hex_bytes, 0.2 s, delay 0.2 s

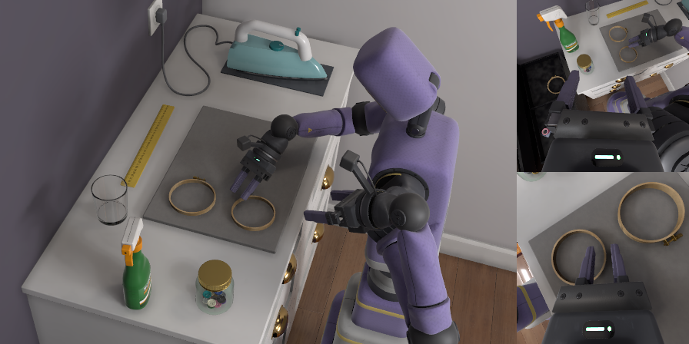R 34 1291 1215, -54 62 -57, -73 0 69, 24. L 176 991 906, -67 53 52, 66 11 74, 68. Camera 2181, 4 71 70, 100 -6 0

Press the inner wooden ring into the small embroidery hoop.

7C78098308037E1801A71800800800800800800000
